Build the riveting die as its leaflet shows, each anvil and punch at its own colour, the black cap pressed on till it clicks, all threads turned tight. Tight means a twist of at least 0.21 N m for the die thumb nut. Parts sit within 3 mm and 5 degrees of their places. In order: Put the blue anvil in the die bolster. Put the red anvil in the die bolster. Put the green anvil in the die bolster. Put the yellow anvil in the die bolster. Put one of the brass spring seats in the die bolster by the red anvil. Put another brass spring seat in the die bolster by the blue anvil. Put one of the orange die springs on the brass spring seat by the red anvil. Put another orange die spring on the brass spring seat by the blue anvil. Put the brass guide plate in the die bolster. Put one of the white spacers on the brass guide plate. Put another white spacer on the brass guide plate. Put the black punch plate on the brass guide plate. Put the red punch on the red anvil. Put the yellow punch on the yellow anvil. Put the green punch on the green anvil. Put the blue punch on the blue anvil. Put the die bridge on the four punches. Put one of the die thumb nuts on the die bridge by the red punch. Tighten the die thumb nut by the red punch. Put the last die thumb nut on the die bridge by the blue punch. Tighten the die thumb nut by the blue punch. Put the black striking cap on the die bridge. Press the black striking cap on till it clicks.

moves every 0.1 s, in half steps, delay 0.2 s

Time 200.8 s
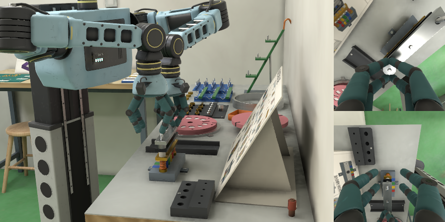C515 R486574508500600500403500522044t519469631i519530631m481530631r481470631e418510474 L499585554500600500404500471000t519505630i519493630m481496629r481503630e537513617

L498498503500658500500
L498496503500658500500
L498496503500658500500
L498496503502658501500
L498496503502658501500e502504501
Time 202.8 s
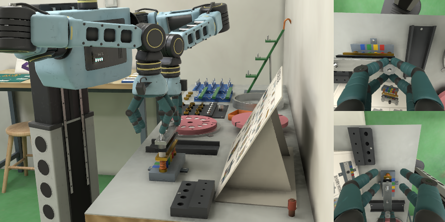C515 R486574508500600500403500522044t519469631i519530631m481530631r481470631e418510474 L499584554500600500501500600007t519513631i519489630m481489630r481511630e538515618

L501500503500350500500i500498500r500502500
L501500503500348500500i500501500m500501500r500499500e498492499
L499498502500348500500t500499500
L499498502498350499500i500501500r500498500
L499498502498350499500
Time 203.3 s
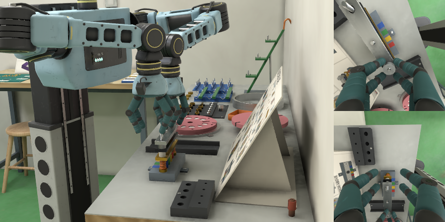C515 R486575508500600500403500522044t519469631i519530631m481530631r481470631e418510474 L499585554500600501414500552014t518515631i519485631m481486631r481516631e537514618

L501498503498350499500
L501500503500348500500m500499500
L499500504500348500500e498492499
L498500503500350500500
L498498503500350500500
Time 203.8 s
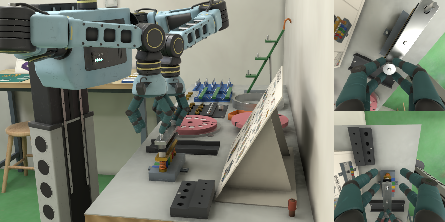C515 R486574508500600500403500522044t519469631i519530631m481530631r481470631e418510474 L499585554500600500413500451013t518514631i519485631m481486631r481515631e537513618

L499498502500350500500
L499498502498350499500
L499500502498350499500e498490499
L499500502500348500500
L499500502500348500500
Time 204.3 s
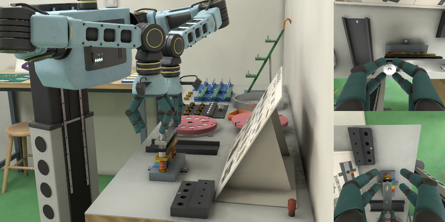C515 R486574508500600500403500522044t519469631i519530631m481530631r481470631e418510474 L499584554500600500498500400013t518514631i519485631m481485631r481514631e537511618

L499498502500348500500
L499498502500350500500
L499498502500350500500e497486498
L501500503500350500500
L501500503500350500500
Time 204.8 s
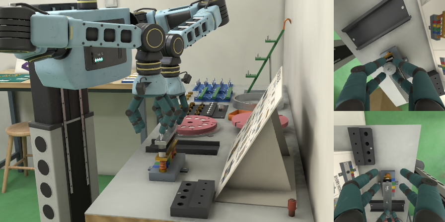C515 R486574508500600500403500522044t519469631i519530631m481530631r481470631e418510474 L499584554500600500586500449013t518514631i519485631m481485631r481514631e537510617

L498500503500350500500
L498498503500350500500
L499498502500356500500
L499498502500396500500
L499500502500440500500
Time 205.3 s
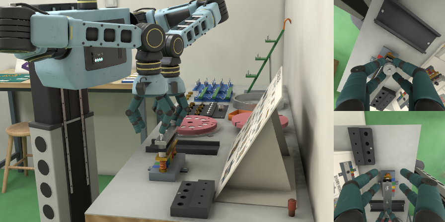C515 R486574508500600500403500522044t519469631i519530631m481530631r481470631e418510474 L499584554500600500587500549013t518514631i519485631m481485631r481514631e536507617

hold
hold
hold
hold
Lt500495500i500505500m500505500r500495500
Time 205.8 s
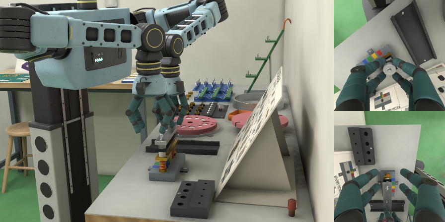C515 R486574508500600500403500522044t519469631i519530631m481530631r481470631e418510474 L499585554500600500572500570013t518514631i519485631m481485631r481514631e536507616

L501498503500502500500
L501498503500504500500t500495500i500505500m500505500r500495500
L501498503500506500500t500495500i500505500m500505500r500495500
L498500503500508500500t500495500i500506500m500505500r500497500
L498500503500512500500t500499500i500504500m500501500r500499500
L499500502499528502500t500497498i500505497m500506497r500494497
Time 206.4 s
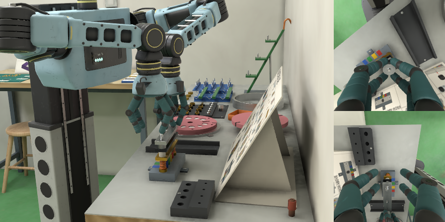C515 R486574508500600500403500522044t519469631i519530631m481530631r481470631e418510474 L499584554500600501574499568000t518508632i519491632m481490632r481510632e536507617

L499500502499550502500t500494497i500509495m500511495r500489495e500500500
L499500502500586500500m500509495
L498498503498620499500
L498498503498642499500t500494497i500510495m500509496r500490496
L498498503500652500500t500493496i500511494m500510495r500489495
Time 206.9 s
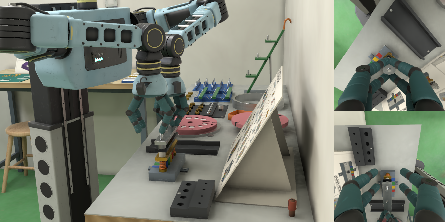C515 R486574508500600500403500522044t519469631i519530631m481530631r481470631e418510474 L499585554500600500595500532000t518506631i519494631m481494630r481507630e536507617

L498498503500656500500i500512494m500511495
L498498503500658500500t500493497r500490495
L499498504500658500500
L501496503500660500500e502506501
L501496503500658500500
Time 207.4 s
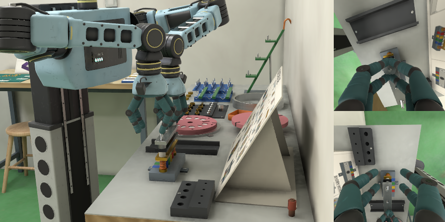C515 R486574508500600500403500522044t519469631i519530631m481530631r481470631e418510474 L499585554500600500573500432000t519504629i519496629m481497629r481504630e537510617

L499496502500658500500
L498496503498658499500
L498496503498658499500
L498496503499660502500
L499496502500658500500e502504504
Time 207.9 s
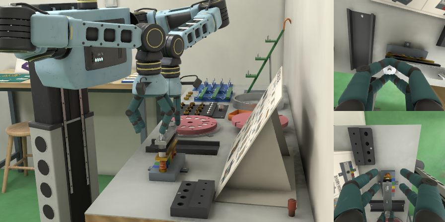C515 R486574508500600500403500522044t519469631i519530631m481530631r481470631e418510474 L499585554500600500472500404000t519504629i519496629m481497629r481504629e537512617

L498496503500658500500
L498496503500658500500
L498496503500658500500
L498496503500658500500
L498496503500660500500e500500500
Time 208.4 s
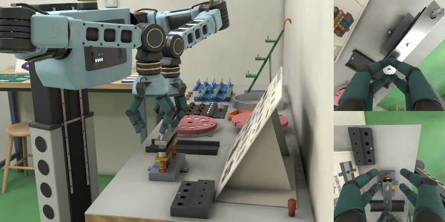C515 R486574508500600500403500522044t519469631i519530631m481530631r481470631e418510474 L499585554500600500402500481000t519503629i519496629m481497629r481504629e537513618

L498496503500660500500
L498496503500658500500
L498496503500658500500
L498496503500658500500
L498496503502658501500
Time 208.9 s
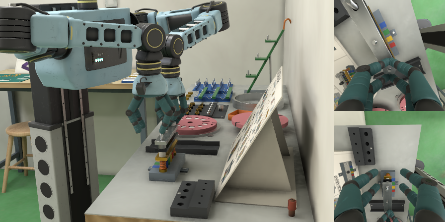C515 R486574508500600500403500522044t519469631i519530631m481530631r481470631e418510474 L499585554500600500439500579000t519503629i519496630m481497629r481504629e538514618

L498496503502658501500
L498496503500650500500
L498496503500610500500
L498496503500564500500
hold
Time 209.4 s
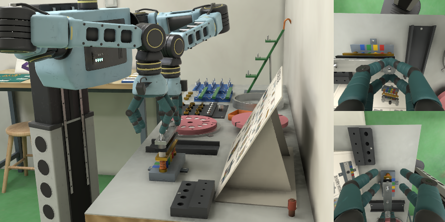C515 R486575508500600500403500522044t519469631i519530631m481530631r481470631e418510474 L499585554500600500537500593000t519502629i519495630m481498629r481505630e538516618

Lr500489495
hold
hold
hold
L498496503500490500500t499498499i500511495m500505497r500490495e498490499
L498496503500474500500t499504501i500503498m500498500r500497498e498488499
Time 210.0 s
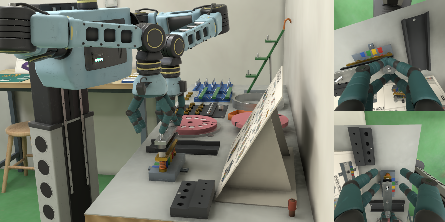C515 R486575508500600500403500522044t519469631i519530631m481530631r481470631e418510474 L499585554500600500547500588000t519502629i519494630m481498629r481506630e538516618

L498496503498438499500t499510502i500495500m500490502r500506500
L498496503498400499500t499512502i500491501m500488502r500509501
L498496503498372499500t500511501i500491501m500488502r500510501
L498498503500358500500t500506501m500490502r500508501
L501500503500354500500t500502500i500498500m500496500r500504500
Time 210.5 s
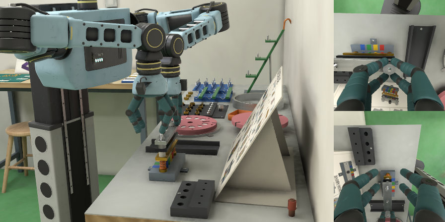C515 R486574508500600500403500522044t519469631i519530631m481530631r481470631e418510474 L499584554500600500503500600010t518513631i519487631m481488631r481513631e538514618

L502500501500354500500m500500501r500500501
L501500503500354500500t500499500m500502500r500498500
L499498502500352500500e500496500
L498498503500352500500
L499498502498352499500
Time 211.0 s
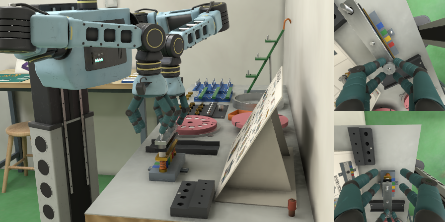C515 R486574508500600500403500522044t519469631i519530631m481530631r481470631e418510474 L499584554500600500416500555013t518515631i519485631m481485631r481515631e538514618

L499500502498352499500e498490499
L501500503498352499500
L501500503500352500500
L499498504500360500500
L498498503500398500500
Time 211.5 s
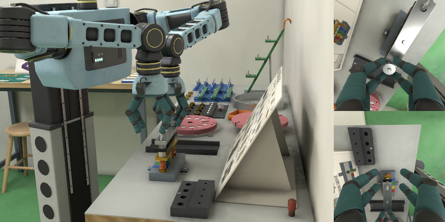C515 R486574508500600500403500522044t519469631i519530631m481530631r481470631e418510474 L499585554500600500410500456013t518515631i519485631m481485631r481515631e537513618

hold
hold
L499500502
L499500502500498500500
hold
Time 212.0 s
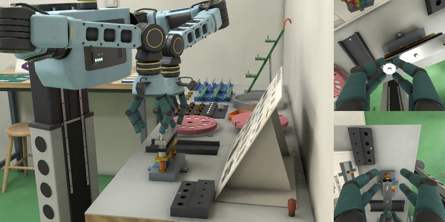C515 R486574508500600500403500522044t519469631i519530631m481530631r481470631e418510474 L499584554500600500438500422013t518515631i519485631m481485631r481515631e537512618

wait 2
Lt500495500i500505500m500506500r500495500
L501500503500502500500
L501500503500504500500t500495500m500506500r500495500
L501500503500506500500t500497500i500505500m500506500r500495500
L499498502500508500500t500500499i500505500m500506500r500495500
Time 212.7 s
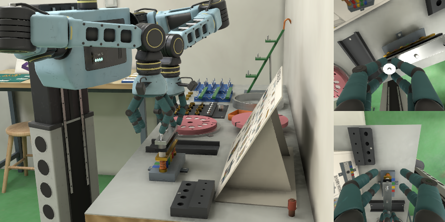C515 R486574508500600500403500522044t519469631i519530631m481530631r481470631e418510474 L499585554500600500438500422005t518511631i519489631m481490631r481510631e537512618

L499498502500512500500t500498499i500501499m500503499r500498499
L499498502500528500500t500495498i500506497m500506497r500494497
L499500502498548499500t500491497i500510495m500510494r500490495
L499498502498580499500t500491496i500513494m500512493r500488494
L498498503500608500500t500493497i500511495m500512494
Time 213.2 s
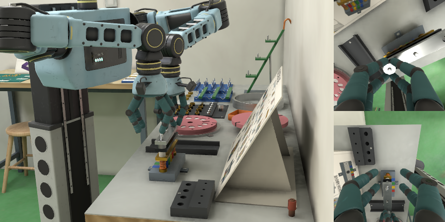C515 R486574508500600500403500522044t519469631i519530631m481530631r481470631e418510474 L499585554500600500427500432000t519508630i519492630m481494631r481507630e537513617

L498498503500626500500t500493497r500489495e500500500
L498498503500636500500i500509496
L498498503500638500500
L498498503500640500500t499499500i500509496m500507497r500489496
L498498503500640500500t499498499i500512495m500508496r500488494
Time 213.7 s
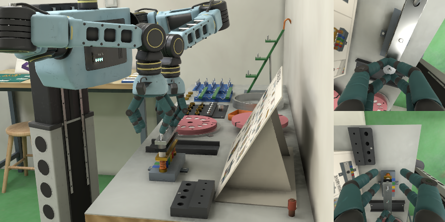C515 R486574508500600500403500522044t519469631i519530631m481530631r481470631e418510474 L499585554500600500400500508000t520501628i519492630m481498629r481508631e537513618

L498498503500640500500r500487494
L498498503500642500500i500514494m500508496r500485493
L498498503500642500500
L496498502502642501500e500498500
L495498504502642501500
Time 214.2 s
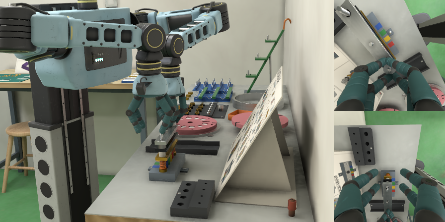C515 R486575508500600500403500522044t519469631i519530631m481530631r481470631e418510474 L499585554500600500450500586000t521498626i519489632m481504627r481512633e538515618

L498502503500642500500
L499502502500634500500t499499500
L500504500500598500500
hold
hold
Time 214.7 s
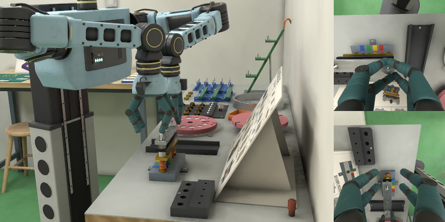C515 R486574508500600500403500522044t519469631i519530631m481530631r481470631e418510474 L499584554500600500538500592000t519501628i519493631m481505626r481513633e538515618

hold
hold
hold
L499500502t500499500i500511495m500499501r500483493
L499494502t500507502i500502498m500490504r500492496
L499484502t500515503i500492500m500480505r500502498
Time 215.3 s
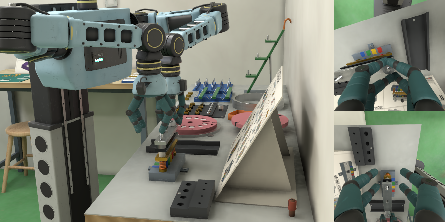C515 R486574508500600500403500522044t519469631i519530631m481530631r481470631e418510474 L499584554500600500547500588000t519501628i519492631m481505626r481513633e538515618

L499474502t500517502i500489500m500477505r500506498
L499476502t500513501i500489500
Lt500506500i500494500
L498492503
hold
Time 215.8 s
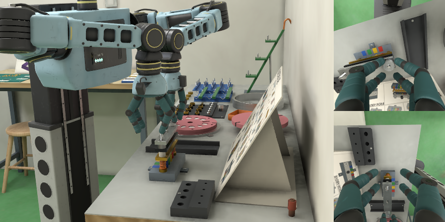C515 R486574508500600500403500522044t519469631i519530631m481530631r481470631e418510474 L499581554500600500547500588022t519519631i519481631m481482631r481518631e538514619

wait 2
Lt500502501i500497501m500497501r500503501
Lt500513504i500486504m500486504r500514504
Lt500526504i500470504m500470504r500531504
Lt500537500i500460500m500461500r500539500
Lt500533497i500465497m500465497r500535497
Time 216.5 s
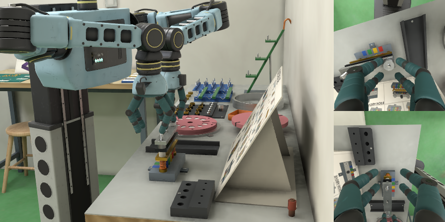C515 R486574508500600500403500522044t519469631i519530631m481530631r481470631e418510474 L499580554500600500547500588037t519527634i519474633m481474633r481526633e538513619

Lt500522496r500522496
Lm500489497r500511497
hold
hold
L502500501500482500500t500488500i500511500m500511500r500489500
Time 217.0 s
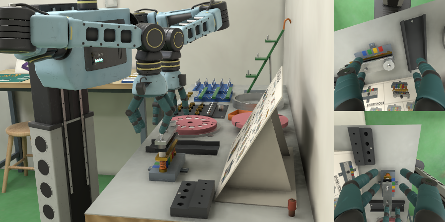C515 R486574508500600500403500522044t519469631i519530631m481530631r481470631e418510474 L499580554500600500547500588112t519566631i519435632m481435632r481565632e538513619

L503500499500466500500m500512500r500488500
L503498499500452500500t500489499i500510499m500511499r500489499
L502498501500448500500t500490499i500509499m500510499r500490499
L503498502500446500500t500489497i500510499m500511499r500489499
L503500502500446500500t500488491i500511496m500512494r500488494
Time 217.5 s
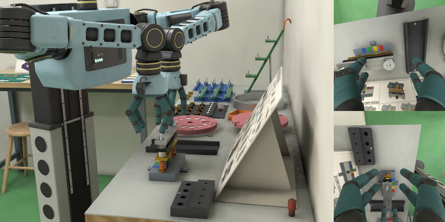C515 R486574508500600500403500522044t519469631i519530631m481530631r481470631e418510474 L499580554500600500530500595091t519553631i519446632m481446631r481554631e538513619

L505500503500446500500t500484485i500512490m500513488r500487488
L504500505498446499500t500484484i500517483m500517483r500483483e499490502
L504498505498448499500t500488488i500515484m500514485r500486485
L503498507500448500500t500491492i500511488m500510489r500490489
L503500507500446500500t500492496i500508492m500508493r500492493
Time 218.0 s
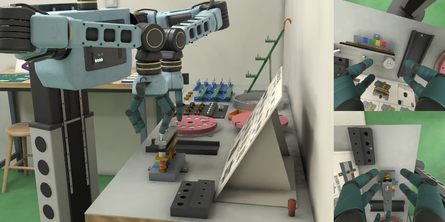C515 R486574508500600500403500522044t519469631i519530631m481530631r481470631e418510474 L500580554500600500493500600048t519530615i519466620m481467619r481533619e538512619

L503500509500446500500t500498498i500508495m500508496r500492496
L502500508500446500500t500497500i500504498m500502498r500498498
L502498508500446500500t500498500i500502499m500504499r500496499
L501498510500446500500t500498499i500502499m500502499r500498499
L501498510500446500500t500497498i500506497m500507497r500493497
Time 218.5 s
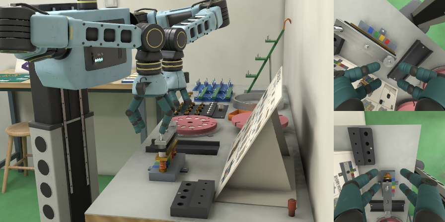C515 R486574508500600500403500522044t519469631i519530631m481530631r481470631e418510474 L501580555500600500456500590028t519522609i519477610m481477609r481523609e538512620

L499500509500448500500t500498499i500503499m500502499r500498499
L499500509500448500500t500500501m500500501r500500501
L498500511500448500500i500499501
L498498511500446500500
L495498511500446500500m500499500r500501500
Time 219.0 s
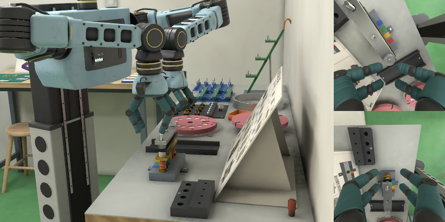C515 R486574508500600500403500522044t519469631i519530631m481530631r481470631e418510474 L501580556500600500426500568022t519519609i519481608m481481609r481519609e538511622

L495500511500446500500
L493504510498446499500
L493510510498450499500e498496499
L496520507500464500500
L497530505500480500500
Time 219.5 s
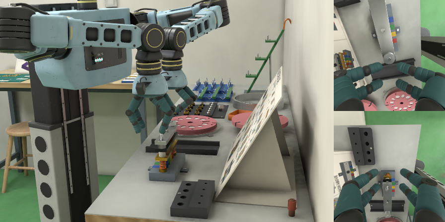C515 R486574508500600500403500522044t519469631i519530631m481530631r481470631e418510474 L500581558500600500407500536024t519520609i519480609m481480609r481520609e539511623

L498536503
L498534503
L499524502
hold
hold
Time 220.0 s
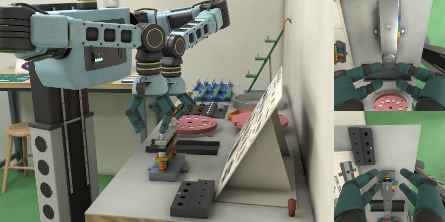C515 R486574508500600500403500522044t519469631i519530631m481530631r481470631e418510474 L500587558500600500403500524024t519520609i519480609m481480609r481520609e539513622

hold
hold
L499502502t500495500i500505500m500505500r500495500
hold
Lt500495499m500505500r500495500
Lt500500499i500505500m500505500r500495500
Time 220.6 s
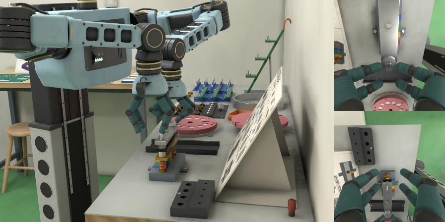C515 R486574508500600500403500522044t519469631i519530631m481530631r481470631e418510474 L500588558500600500403500524019t519517610i519482609m481483609r481517609e539513621

Lm500505500r500495500
Li500505500m500505500r500495500
Li500505500m500505500r500495500
Li500505500m500505500r500495500
Lm500505500r500495500
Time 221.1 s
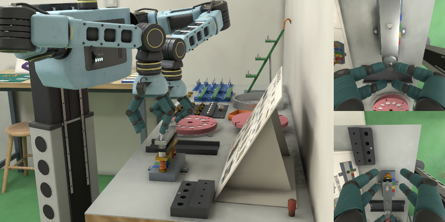C515 R486575508500600500403500522044t519469631i519530631m481530631r481470631e418510474 L500588558500600500403500524017t519518609i519484609m481490609r481510609e539513622

Li500501499m500505500r500495500
L495504504t500496498i500507496m500504497r500496497
Lt500492495i500513491m500509491r500491491
Lt500489492i500517487m500513486r500487486
Lm500512488r500488488
L496506502i500518487m500512490r500488490
L496514502
